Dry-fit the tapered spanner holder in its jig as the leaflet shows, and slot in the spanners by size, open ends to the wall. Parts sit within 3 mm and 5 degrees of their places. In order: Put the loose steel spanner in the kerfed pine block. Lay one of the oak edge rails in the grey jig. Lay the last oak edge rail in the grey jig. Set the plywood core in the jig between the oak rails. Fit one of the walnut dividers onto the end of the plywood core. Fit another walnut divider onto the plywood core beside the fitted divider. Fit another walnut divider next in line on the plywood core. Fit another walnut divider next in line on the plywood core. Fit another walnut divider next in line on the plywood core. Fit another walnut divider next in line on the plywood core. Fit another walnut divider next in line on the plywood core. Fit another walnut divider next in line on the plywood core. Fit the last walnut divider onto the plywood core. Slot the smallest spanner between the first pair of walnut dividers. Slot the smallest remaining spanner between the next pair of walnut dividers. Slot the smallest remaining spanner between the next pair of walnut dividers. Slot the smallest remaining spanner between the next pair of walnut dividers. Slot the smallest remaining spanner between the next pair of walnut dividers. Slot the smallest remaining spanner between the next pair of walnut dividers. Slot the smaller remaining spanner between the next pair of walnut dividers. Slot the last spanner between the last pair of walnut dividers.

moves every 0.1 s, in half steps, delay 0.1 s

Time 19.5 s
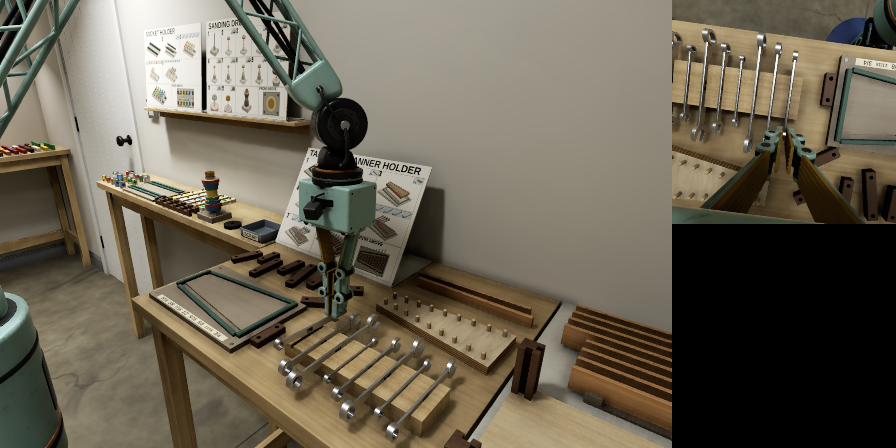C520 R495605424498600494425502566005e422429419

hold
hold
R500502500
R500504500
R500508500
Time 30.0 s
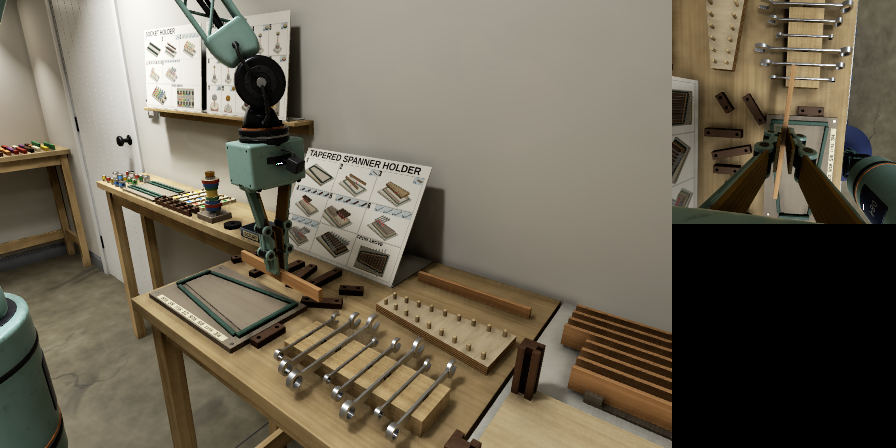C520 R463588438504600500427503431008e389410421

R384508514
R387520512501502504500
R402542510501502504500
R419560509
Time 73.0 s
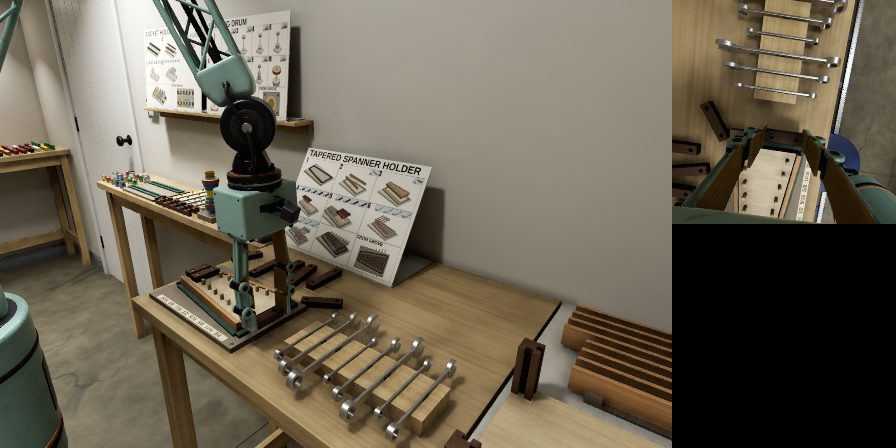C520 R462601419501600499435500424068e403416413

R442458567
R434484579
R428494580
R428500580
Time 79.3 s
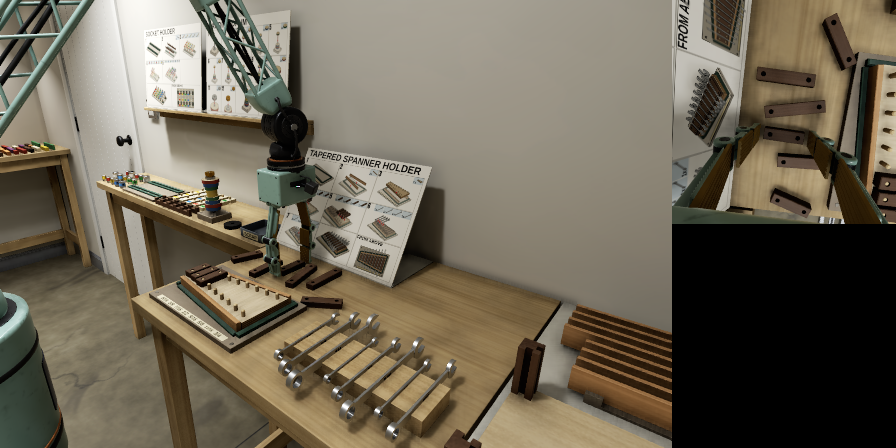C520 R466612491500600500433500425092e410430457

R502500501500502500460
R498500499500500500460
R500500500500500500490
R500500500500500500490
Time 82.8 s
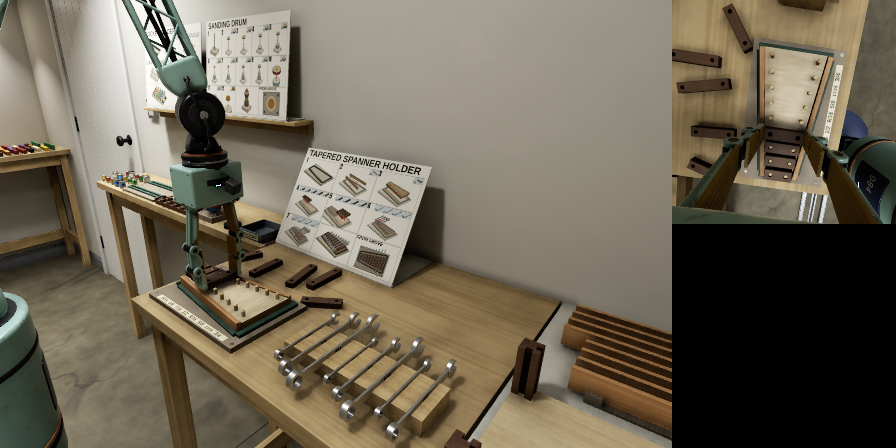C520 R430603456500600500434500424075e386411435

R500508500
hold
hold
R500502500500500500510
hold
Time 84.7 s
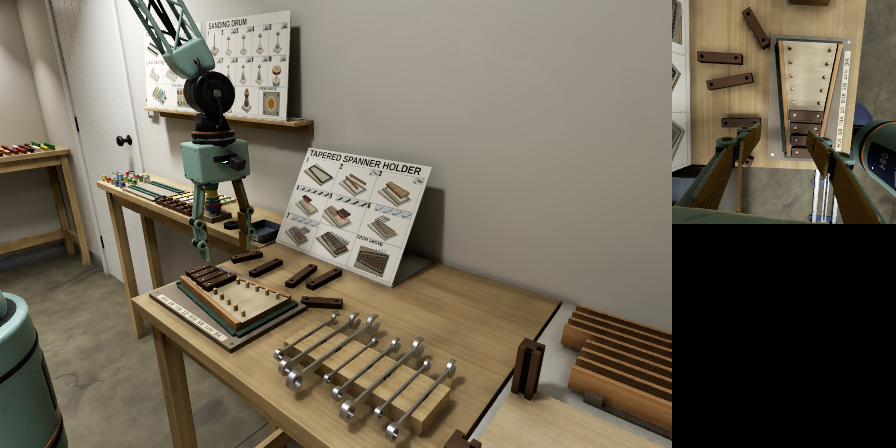C520 R432594474501600499426500432094e379409441

R508502612504520501500
R507510610504520501500
R508530598504516499500
R507548579506512500500
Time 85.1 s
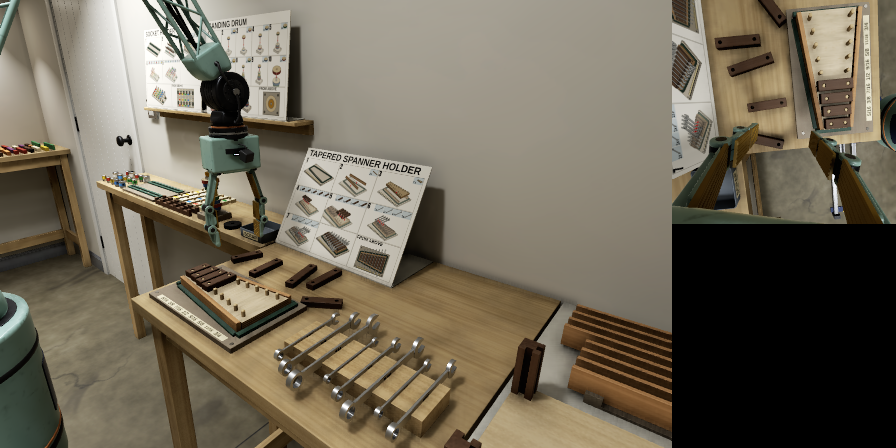C520 R433595497500600498417499444099e381414454

R505552549506508500500
R500542521
R499524504
hold
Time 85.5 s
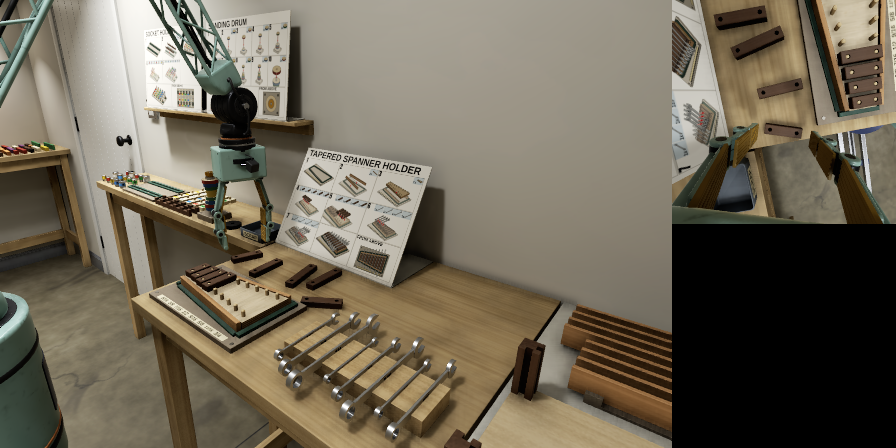C520 R435604508500600498414499450099e387420465

hold
hold
R501516502
R501530502499500502500
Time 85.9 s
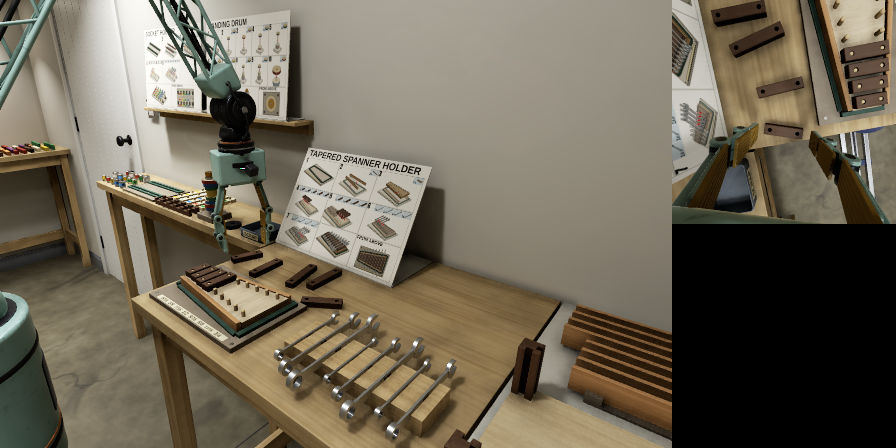C520 R434605508501600500414501449099e388421465

R501540502
R500534500
R500520500
hold
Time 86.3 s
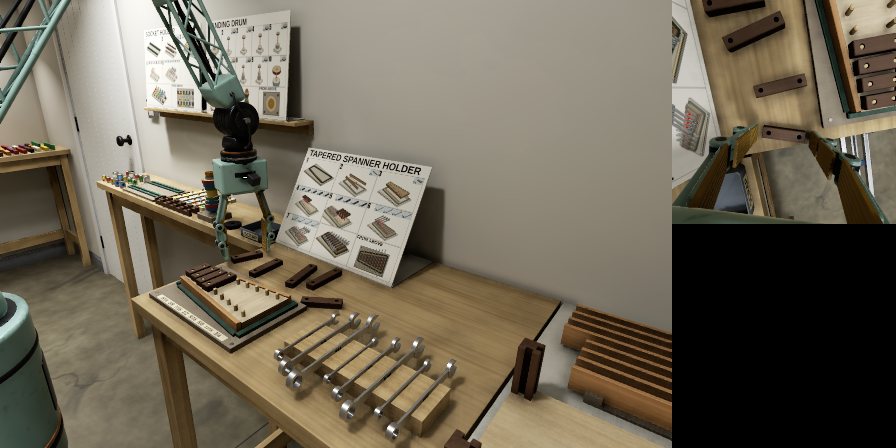C520 R435612508499600499414499449099e392425469

R500498500
R500500500502500499460
R500500500500500500460
R500500500500500500460
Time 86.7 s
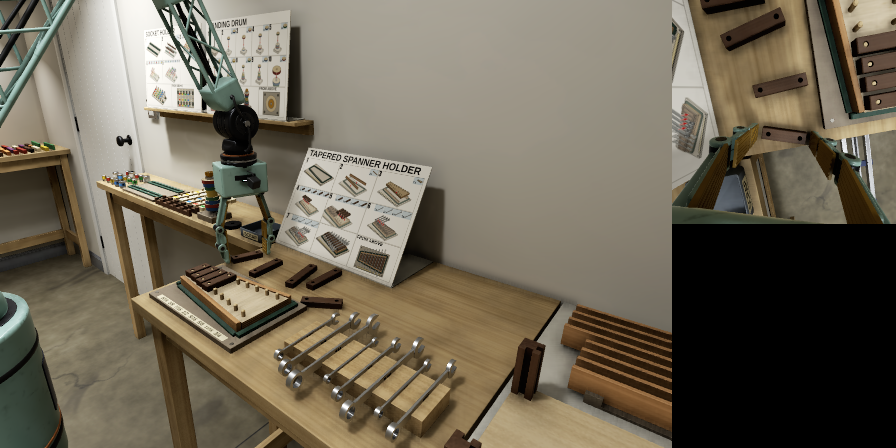C520 R435613508500600500414500449099e393425469

hold
R500500500500500500460
R500498500500500500490
R500500500500500500490
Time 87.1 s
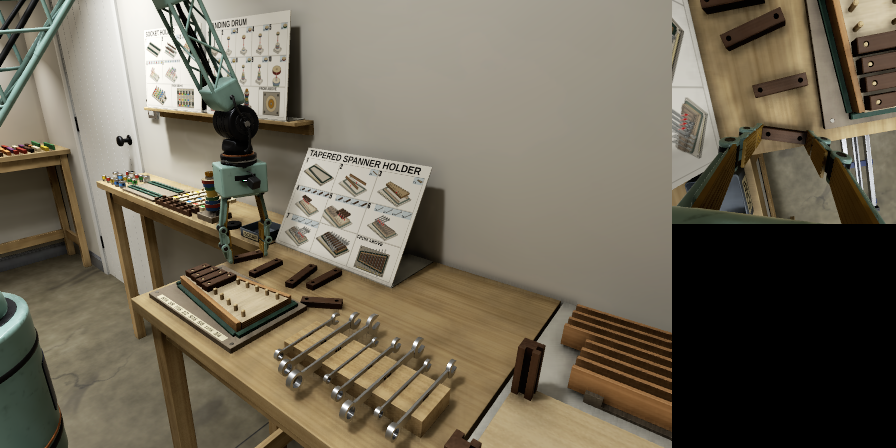C520 R435613508500600500414500449082e393425469

R500500500500500500490
hold
hold
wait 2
R501474498
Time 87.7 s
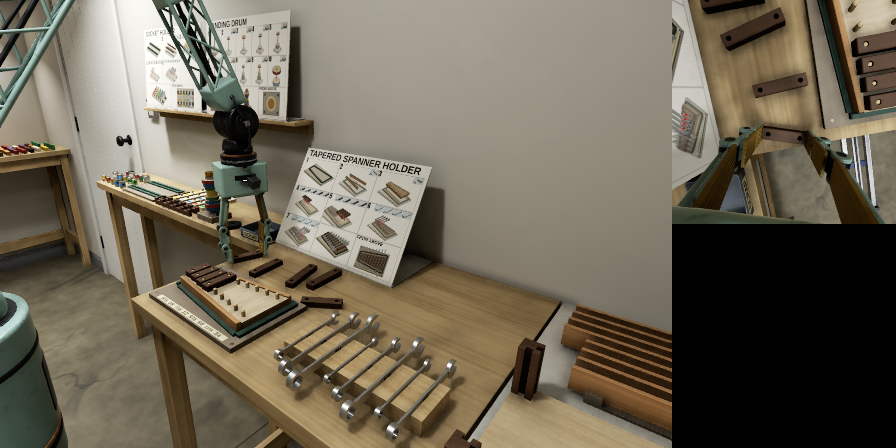C520 R435613508500600500414500449082e393425469

R501448490
R499426466500496500500
R499428442500490500500
R501448413499486502500
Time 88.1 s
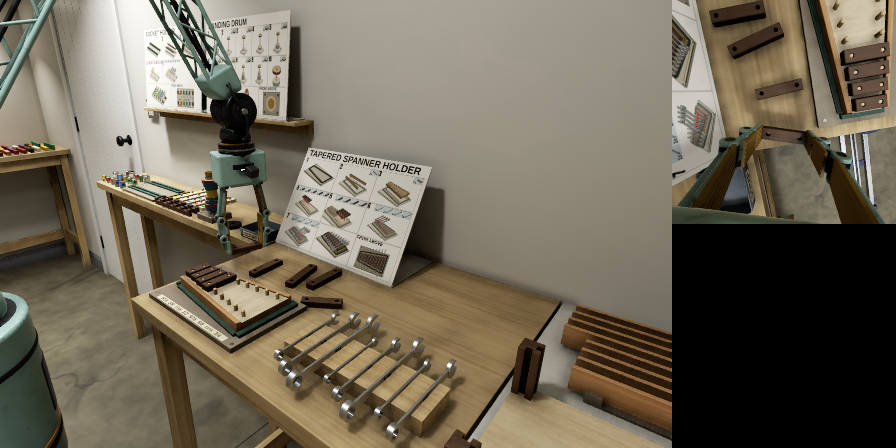C520 R435604505500600500414501449082e387419462

R502476395498482501500
R504496387498482501500
R500500386496482501500
R500500386494482500500
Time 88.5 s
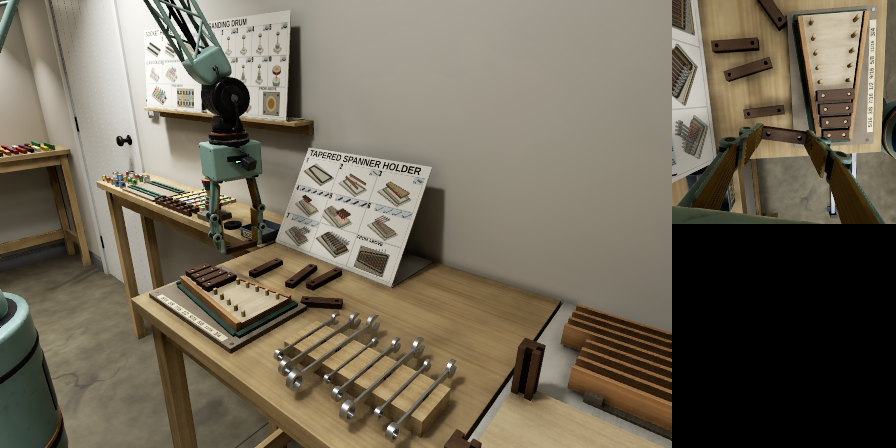C520 R435597486500600502421501439082e383413447

R502502387494482500500
R500504388494482500500
R500508396494482498500
R500514425494488498500
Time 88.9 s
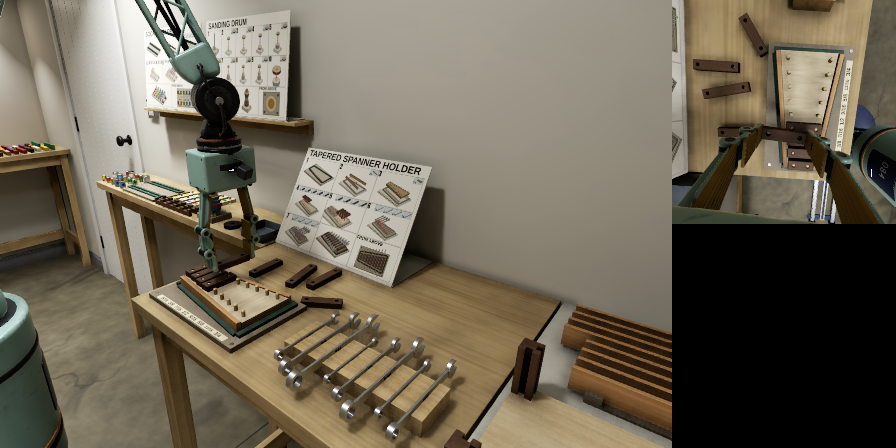C520 R436597463499600502430501429082e383410435

R500516456494494500500
R500514484
R500506494
hold
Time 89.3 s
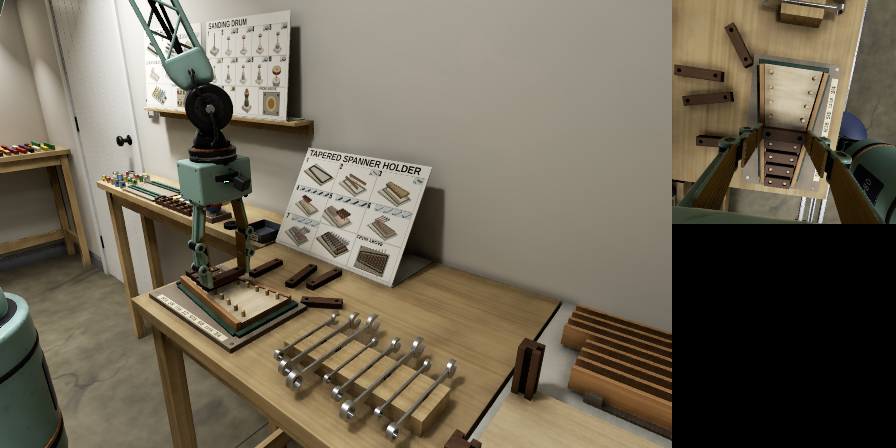C520 R436599452499600501434500425082e386410431

hold
R500504500
R502506501
R502510501
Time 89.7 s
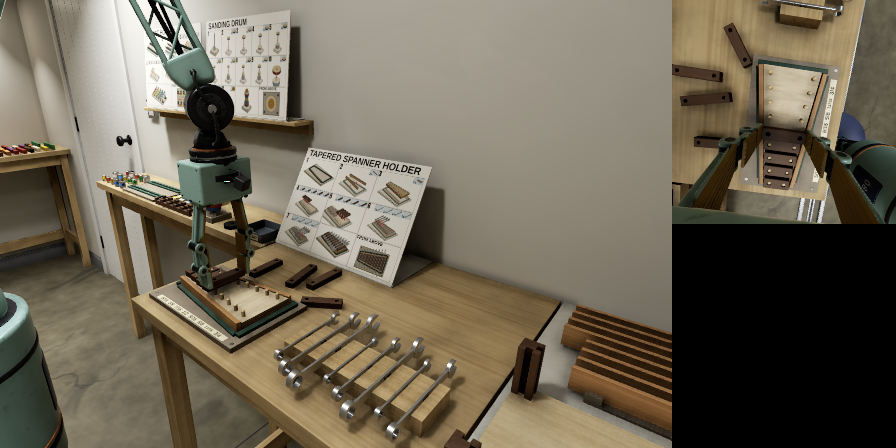C520 R435600452500600500434499425082e386410431

R500512500
R500516500
R499516498
R501516498
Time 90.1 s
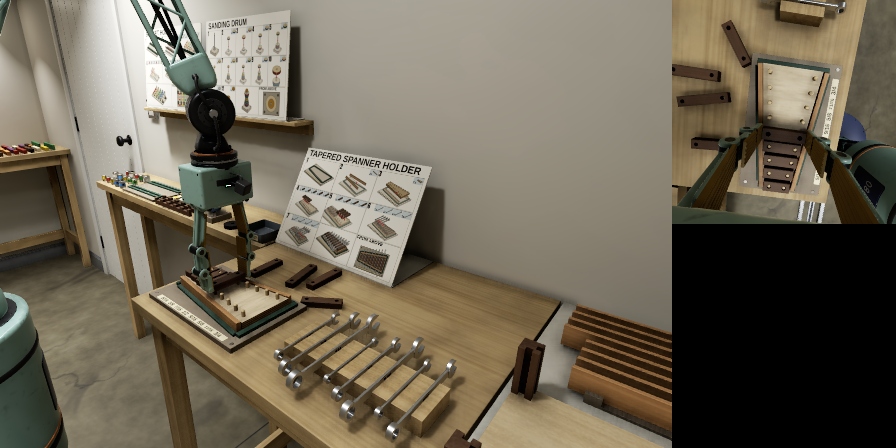C520 R436602452499600500434499425082e388411432

R500512500
R500508500
hold
hold
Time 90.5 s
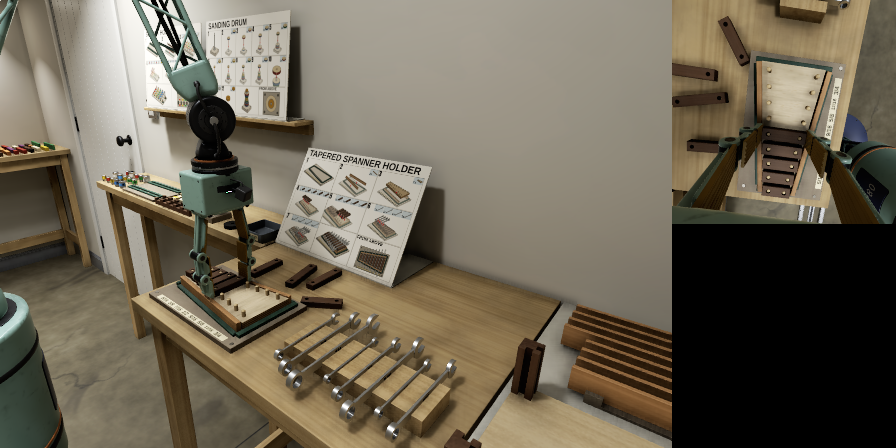C520 R436604452500600500434499425082e391412433

hold
R500502500500500500510
hold
hold
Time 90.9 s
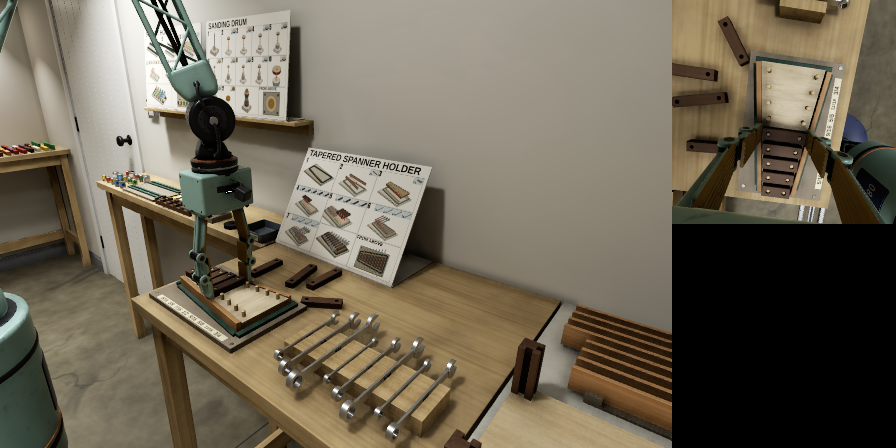C520 R436605452500600500434500425090e391412433

hold
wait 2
R500472500
R506446500500498500500
R534442497500490500500
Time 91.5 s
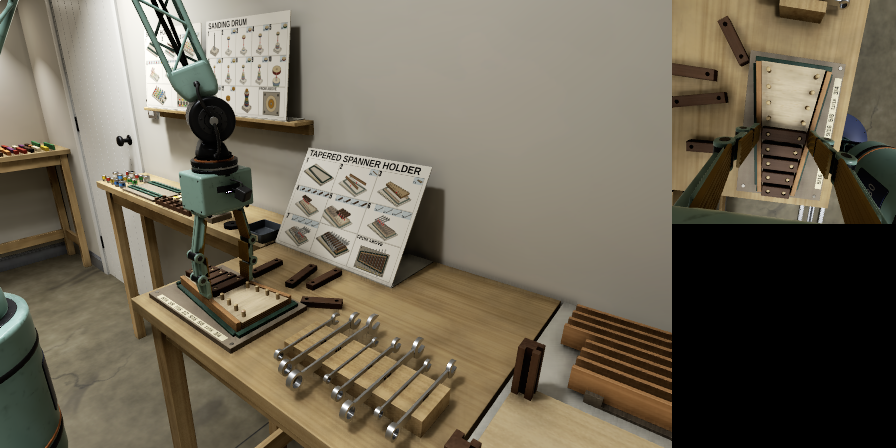C520 R436603452499600500434499425092e389412432

R572466495500478500460
R602488493499468502460
R613496490500462500460
R621502490501462498460
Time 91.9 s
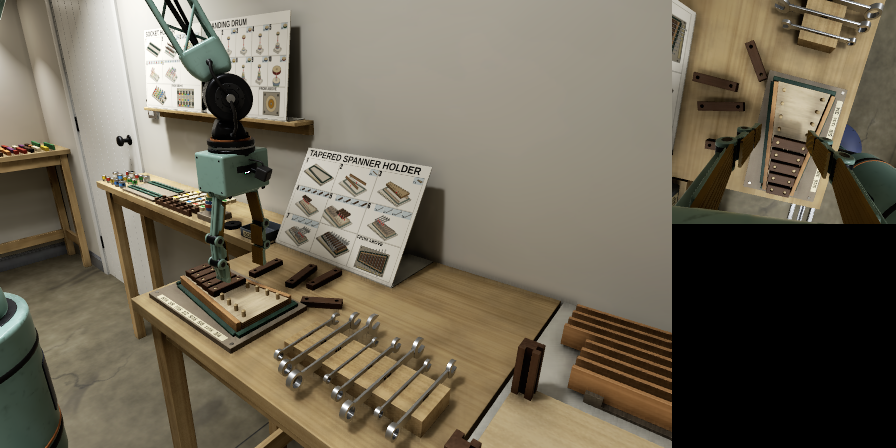C520 R448594451499600500445500416082e388411429

R619502489499462498468
R615502490499462496500
R608510491499462496500
R592524490499468496500
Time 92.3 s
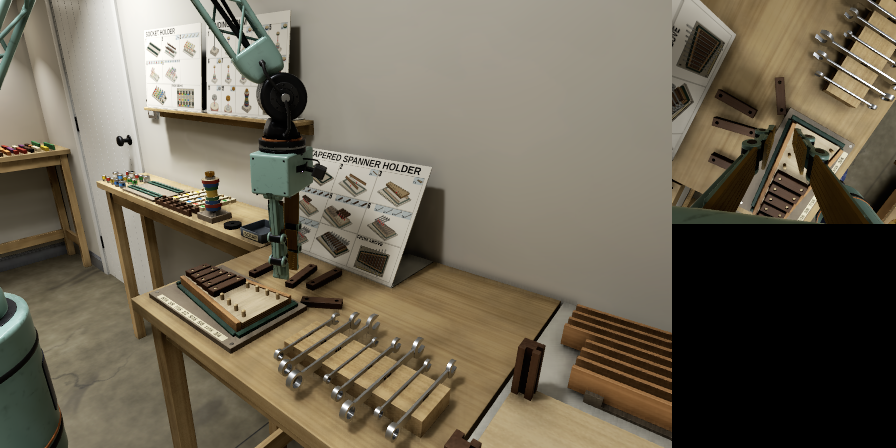C520 R472595449498600500470500405036e403418428

R572542495499478496500
R542548497499488496500
R519544497
R506528500
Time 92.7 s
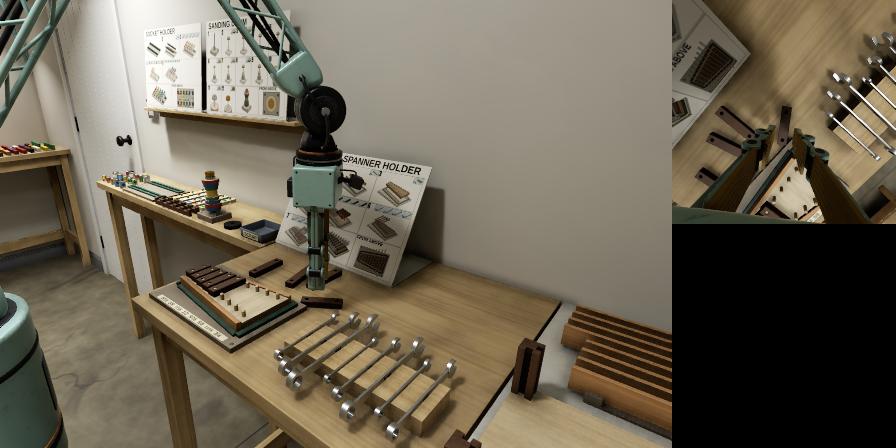C520 R487601447497600500487500401036e416426429

hold
hold
hold
R498516499501502498497
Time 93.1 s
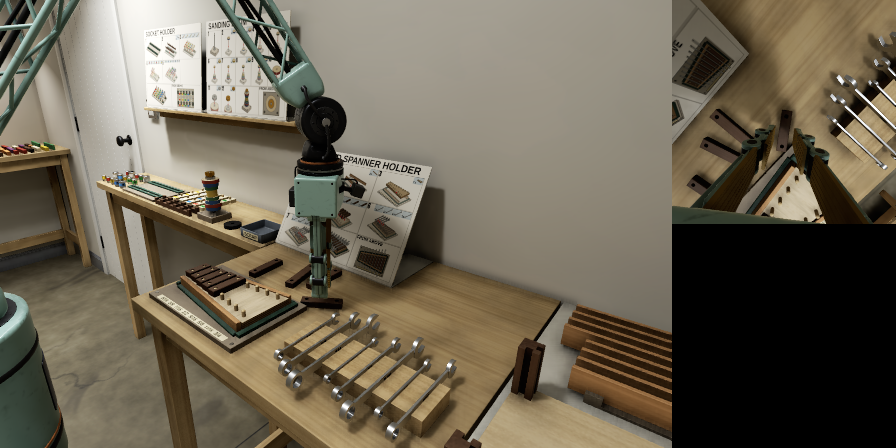C520 R487605447499600500487500401036e418427429

R498530499501502498500
R498538499
R500532500501500498500
R500520500
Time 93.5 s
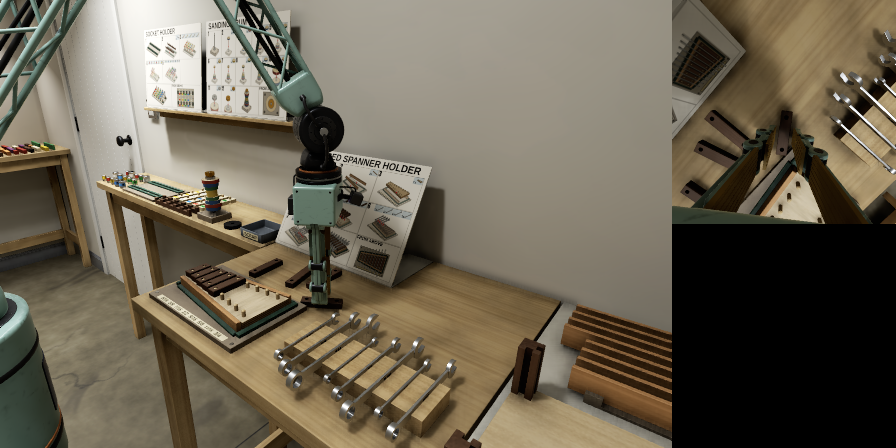C520 R487610447500600500486500401033e420429430

hold
hold
R500500500500500500467
hold
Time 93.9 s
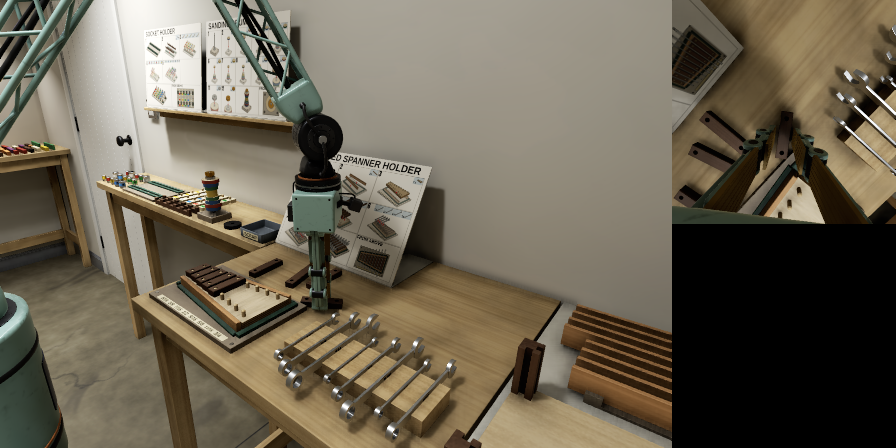C520 R487612447501600500486500401033e422430430

R500500500
hold
hold
hold
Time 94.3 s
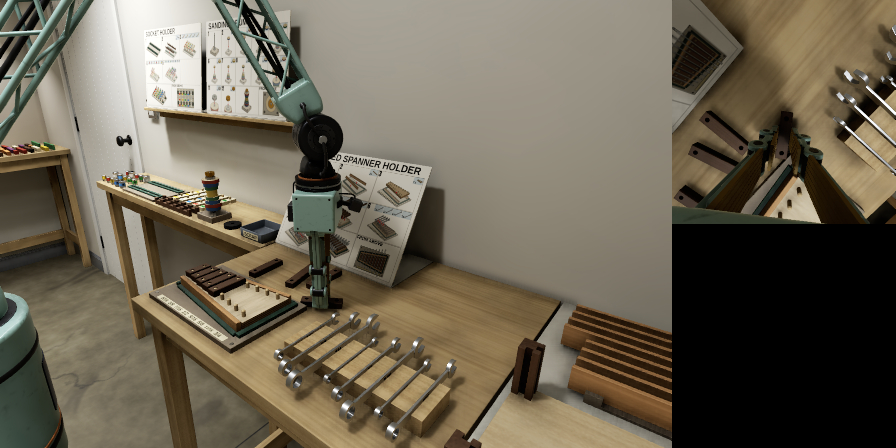C520 R487612447501600500486500401022e422430430

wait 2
R512500503
R523498506
R531500509
R529502508
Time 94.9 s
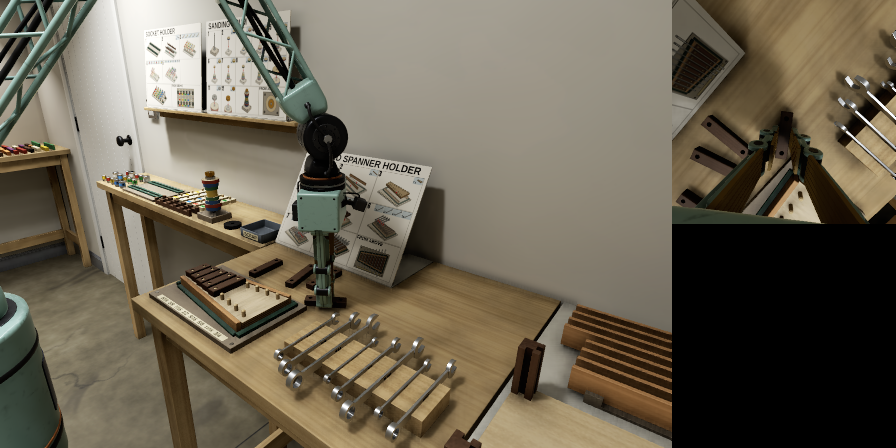C520 R490612448500600500486500401021e423431431

R517502505
hold
hold
hold
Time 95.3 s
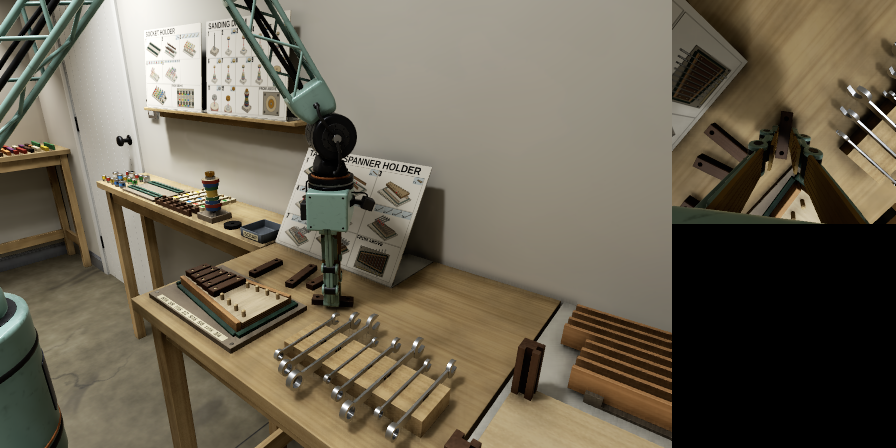C520 R493612449501600500486500401021e425433431

R500500500500500500512
hold
hold
hold
hold
